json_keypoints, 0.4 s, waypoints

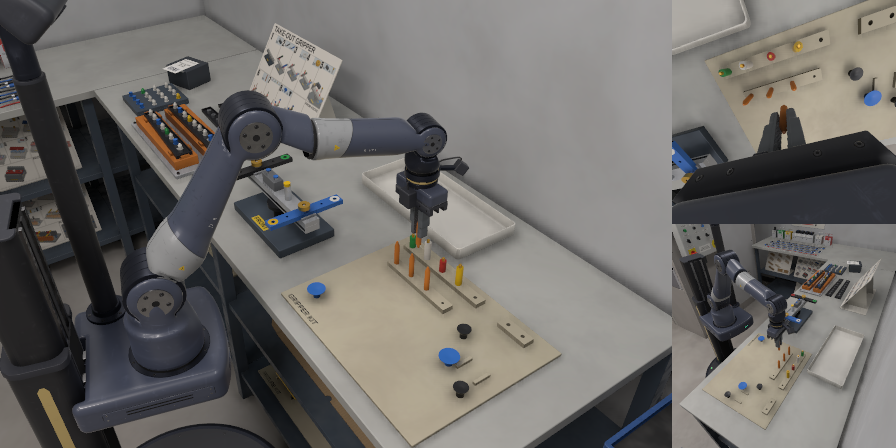R 610 5 176, 1 0 -100, 26 -97 0, 11. Camera 144 -961 972, 23 77 -59, 95 -30 -3
{"arm": {"points": [609.2, 4.8, 295.6, 606.0, 19.6, 175.6, 613.9, -10.0, 175.6]}}

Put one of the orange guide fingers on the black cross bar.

{"arm": {"points": [551.6, 143.7, 305.2, 549.3, 154.1, 185.2, 554.6, 134.3, 185.1]}}
